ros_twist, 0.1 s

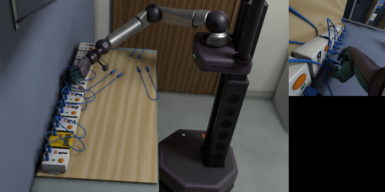R 763 229 105, 88 18 -44, -20 98 0, 10, tips 18 30 106, 18 65 107, 6 43 72, -10 41 62, -21 40 56. Base. Camera 455 1613 1111, -4 -79 -61, -100 -1 7

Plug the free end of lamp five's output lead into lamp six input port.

twist: {linear: {x: 0.005, y: -0.003, z: 0.004}, angular: {x: 0.00, y: 0.00, z: 0.00}}
gripper: {position: 0.009}
thumb: {thumb_x: 0.000, thumb_y: 0.000, thumb_z: 0.000}
index: {index_x: 0.000, index_y: 0.000, index_z: 0.000}
middle: {middle_x: 0.000, middle_y: 0.000, middle_z: 0.000}
ring: {ring_x: 0.001, ring_y: 0.002, ring_z: 0.020}
little: {little_x: -0.004, little_y: 0.000, little_z: 0.015}
cmd_vel: {linear: {x: 0.000, y: 0.000}, angular: {z: 0.00}}
